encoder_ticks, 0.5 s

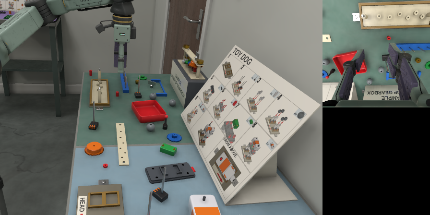R joints -87 107 69 105 67 105 141, 605 225 142, 0 -1 -100, -26 97 0, 48. Torso joints 544. Base. Camera 814 -733 497, -5 89 -46, 99 10 10
1062,3264,2828,3239,2812,3247,3648,48,544,0,0,2048

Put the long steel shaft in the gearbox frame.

1037,3265,2898,3120,2860,3222,3720,18,543,0,0,2048
